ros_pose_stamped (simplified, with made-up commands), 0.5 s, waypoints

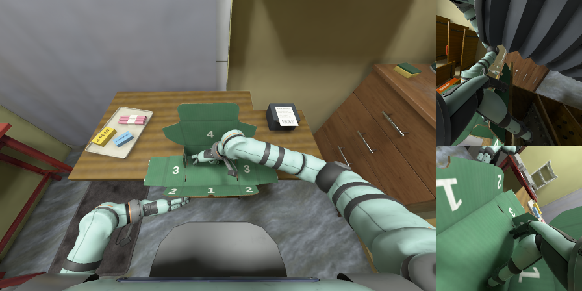R 412 47 772, 16 1 -99, 6 100 2, 81, tips 11 -11 103, 18 91 104, 2 90 105. L 259 153 773, 41 -33 -85, -8 91 -40, 81, tips 13 11 103, 18 -89 104, 6 -89 105. Base. Head 0 48. Camera 151 0 1317, 54 0 -84, 0 -100 0
right_pose: {position: {x: 0.4122, y: 0.0475, z: 0.7721}, orientation: {x: 0.030, y: 0.996, z: 0.009, w: 0.082}}
right_gripper: {position: 0.0806}
right_thumb: {thumb_x: 0.0110, thumb_y: -0.0113, thumb_z: 0.1027}
right_index: {index_x: 0.0184, index_y: 0.0907, index_z: 0.1036}
right_middle: {middle_x: 0.0021, middle_y: 0.0896, middle_z: 0.1049}
left_pose: {position: {x: 0.2593, y: 0.1525, z: 0.7727}, orientation: {x: -0.082, y: 0.958, z: -0.190, w: 0.199}}
left_gripper: {position: 0.0806}
left_thumb: {thumb_x: 0.0128, thumb_y: 0.0110, thumb_z: 0.1030}
left_index: {index_x: 0.0180, index_y: -0.0894, index_z: 0.1041}
left_middle: {middle_x: 0.0064, middle_y: -0.0891, middle_z: 0.1051}
base: {forward: 0.0000, left: 0.0000, turn_left: 0.000}
head: {pan: -0.001, tilt: 0.838}

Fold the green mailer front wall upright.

right_pose: {position: {x: 0.4132, y: 0.0469, z: 0.7641}, orientation: {x: 0.028, y: 0.996, z: 0.003, w: 0.079}}
right_thumb: {thumb_x: 0.0160, thumb_y: -0.0087, thumb_z: 0.1037}
right_index: {index_x: 0.0180, index_y: 0.0903, index_z: 0.1040}
right_middle: {middle_x: 0.0051, middle_y: 0.0896, middle_z: 0.1059}
left_pose: {position: {x: 0.3288, y: 0.1606, z: 0.8046}, orientation: {x: -0.057, y: 0.988, z: -0.097, w: 0.102}}
left_thumb: {thumb_x: 0.0128, thumb_y: 0.0110, thumb_z: 0.1036}
left_index: {index_x: 0.0180, index_y: -0.0897, index_z: 0.1044}
left_middle: {middle_x: 0.0006, middle_y: -0.0902, middle_z: 0.1053}
base: {forward: 0.0000, left: 0.0007, turn_left: 0.000}
